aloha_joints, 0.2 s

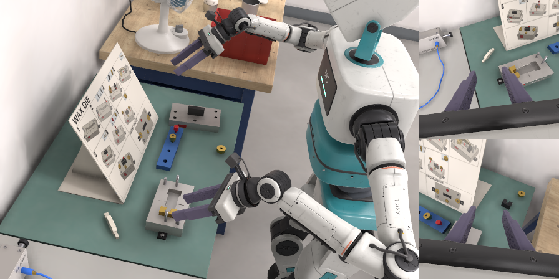R joints 15 60 -7 116 -123 63 16, 554 -335 165, 72 22 -66, 24 -97 -6, 58. L joints -16 75 14 131 -119 50 21, 486 314 175, 72 -26 -64, -34 -94 0, 56. Torso joints 382. Base. Camera 513 1241 1150, -5 -77 -63, -99 -3 13
[-0.278, 1.311, 0.239, 2.282, -2.072, 0.866, 0.366, 0.43, 0.255, 1.041, -0.119, 2.031, -2.139, 1.098, 0.285, 0.45, 0.382, 0.000, 0.000, 0.000]

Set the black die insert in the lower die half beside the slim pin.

[-0.279, 1.310, 0.240, 2.281, -2.071, 0.865, 0.364, 0.43, 0.362, 0.936, -0.242, 1.904, -2.305, 1.091, 0.298, 0.45, 0.382, 0.000, 0.000, 0.000]
